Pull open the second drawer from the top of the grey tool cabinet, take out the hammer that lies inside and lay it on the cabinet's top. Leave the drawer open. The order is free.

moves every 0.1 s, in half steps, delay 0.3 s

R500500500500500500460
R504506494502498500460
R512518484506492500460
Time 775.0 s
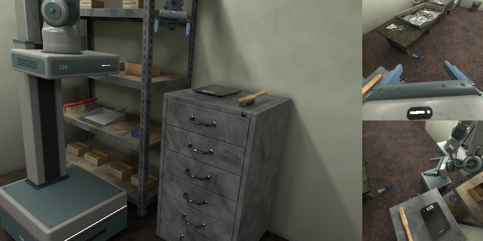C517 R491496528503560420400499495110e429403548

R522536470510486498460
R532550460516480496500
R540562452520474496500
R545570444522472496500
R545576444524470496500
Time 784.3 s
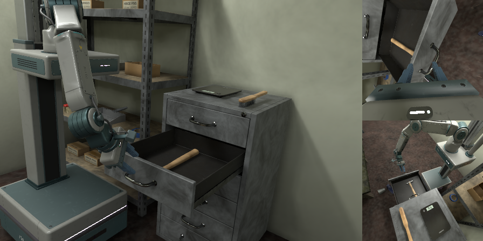C517 R471595450544572553500559419050e415482462

R516476528482468486500e518464512
R516480532482468488500e526464518
R516486534482470488500e526466520
R518492540482470486500e520472516
R518498542482470486500
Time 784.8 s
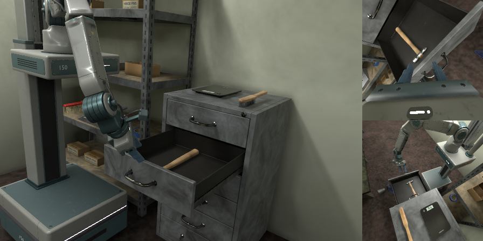C517 R475588456538576553530543415050e421472465

R522508544482470488500
R521520548482470488500e532498520
R525532554482468486500e536508522
R527544558482468486500
R527550558484472488500
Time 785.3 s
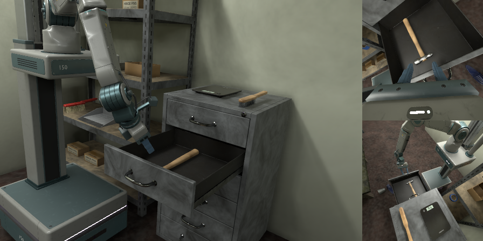C517 R479587467534580549557524422050e426465470

R523548552486474490500
R520538542488478490500
R516528532490484492500
R510518518494492496500
hold
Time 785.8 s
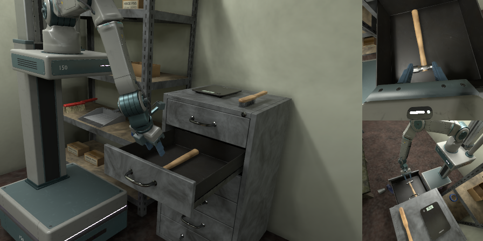C517 R486598481530584546578506438050e434470474

hold
R498498500500500500500
hold
R502508502
R506524506
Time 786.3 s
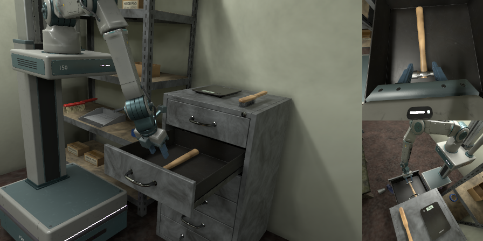C517 R489602486530585544583500444050e436473475

R512542512
R516556516
R514560516
R510552514
R508542510
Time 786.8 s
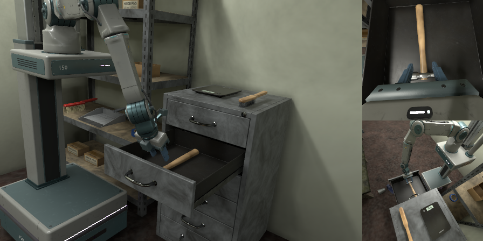C517 R490606487530585544583500444050e437478476

R508536510
R506526508
hold
R500502500
R500500500500500500460
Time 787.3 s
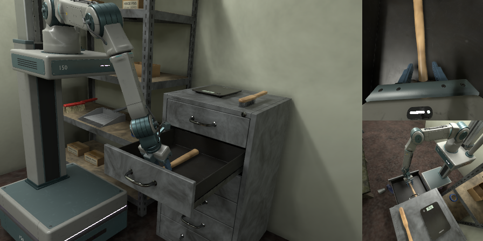C517 R493619490529585544583500444050e440491478

R500500500500500500460
R500498500500500500460
R500498500500502500477
hold
hold
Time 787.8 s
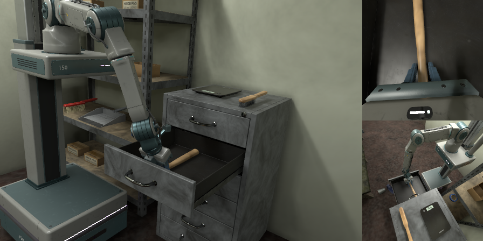C517 R493621491529585544583500444023e440492479

hold
hold
hold
R500496500
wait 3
R496484496
R494468492
R490448486
R488438484
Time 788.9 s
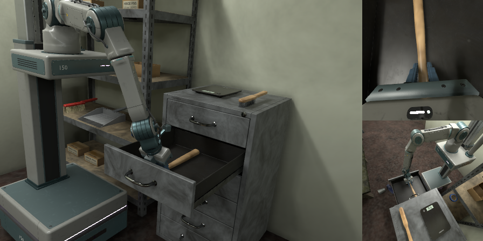C517 R493621491530585544582500443023e440492479

R490444484
R492460490
R496480496
R498490498
hold
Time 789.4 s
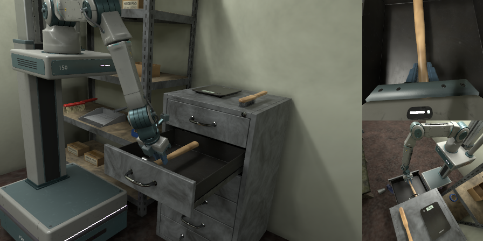C517 R491609488530585544582500443023e438480477

hold
hold
hold
R500500500
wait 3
R498482494494500502500
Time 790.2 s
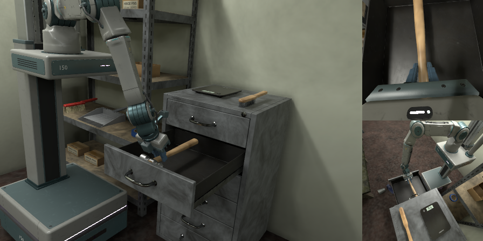C517 R490607487530585544582500443023e438478476

R498466484488500504500
R498444472480502506500
R496432464474502510500
R496416458468502512500
R496406454464502514500
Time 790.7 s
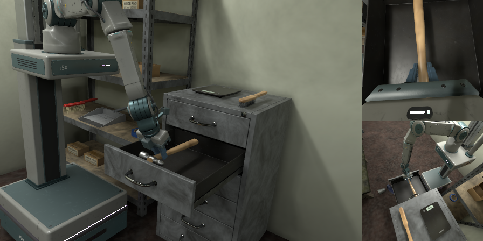C517 R490603485528588539582499443023e439474477

R495398450468504510500
R495394448474504504500e509408566
R491394444482506498500e484416538
R491396448492506490500e456424506
R489400450504506480500
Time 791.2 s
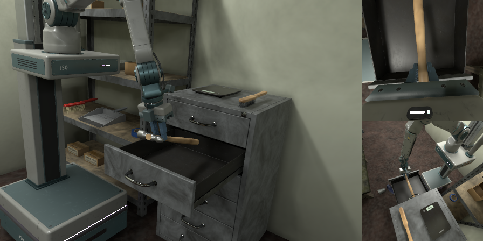C517 R489580474521597512581489442023e445448492

R494404460514504474500
R518414490520506472500
R546426528522506476500
R565450561518504486500
R573472579514502494500
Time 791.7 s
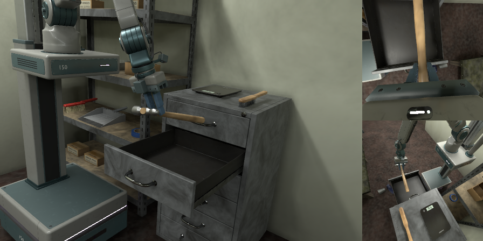C517 R487555462535593511575479438023e431430491

R577488587510500498500
R575496587508500500500
R573500587508500502500
R571500589508500504500
R573500589508500504500
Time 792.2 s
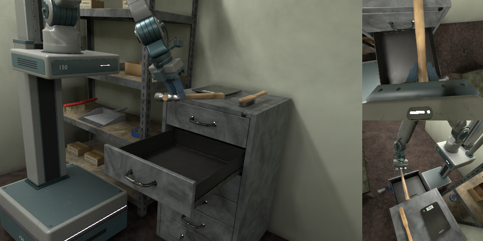C517 R505546479544587522572481433023e431426494

R573500587508500504500
R573498587508500504500
R571498587508500504500
R571498589508502502500
R571500587508502502500
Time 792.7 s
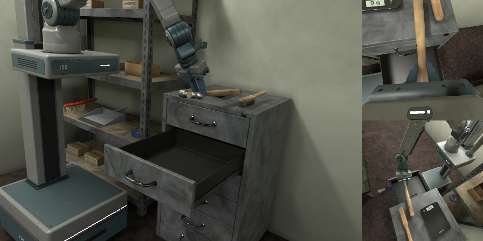C517 R524547502541587529572489432023e444430507

R573500585508500502500
R571500585508500504500
R563500577506500502500
R551504565504500502500
R538510544504500500500
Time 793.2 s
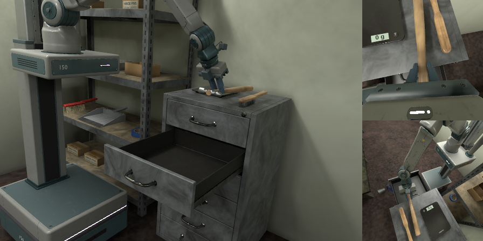C517 R543547525539585535572496430023e456438521

R526516530504500500500
R514522516
R506528508
R502530502
R500528500
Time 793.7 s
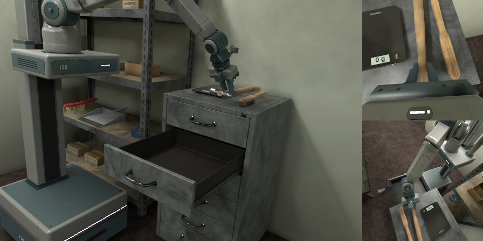C517 R555551539537585538572500430023e463448531

R498516498
hold
hold
hold
R498500500500500500518
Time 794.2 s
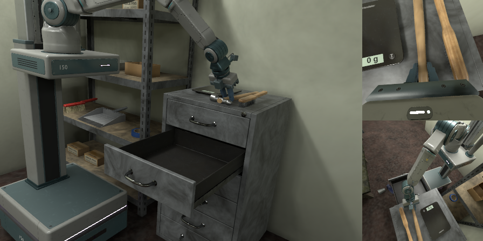C517 R555557539537585538572500430023e465454531

hold
hold
R500500500
R498492498
R494476494
R486452486e482458492
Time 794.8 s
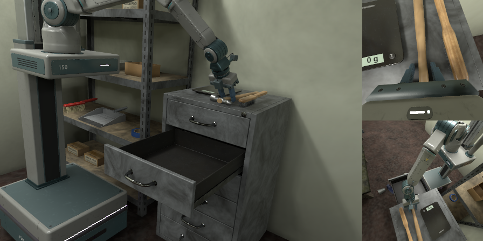C517 R555557539537585538572500430041e465454531

R480430480e474442490
R478416476e470434492
R478414478e468436496
R480426482
R484446484
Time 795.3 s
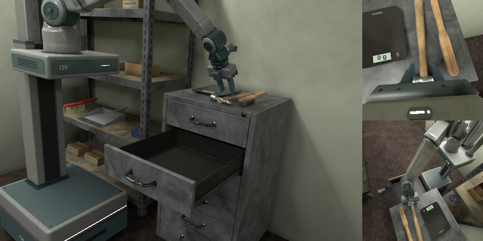C517 R552546536538585538572499430041e462446529

R490468490
R496488496
hold
hold
R500500500
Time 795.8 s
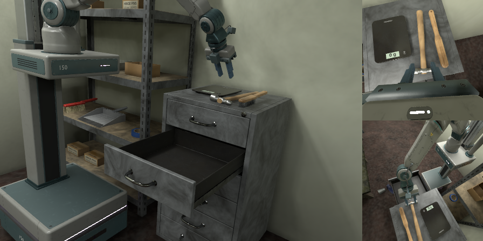C517 R548532532537585538572500430041e456434529

hold
hold
hold
hold
hold
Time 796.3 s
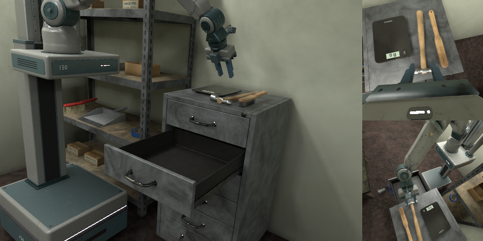C517 R548532532537585538572500430041e456433529

hold
hold
hold
hold
hold
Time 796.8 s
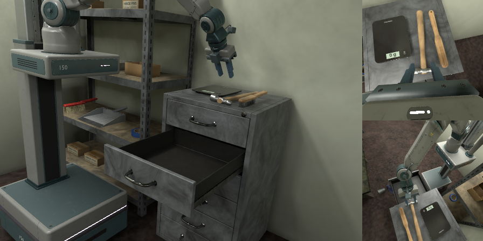C517 R548532532537585538572500430041e456434529

done
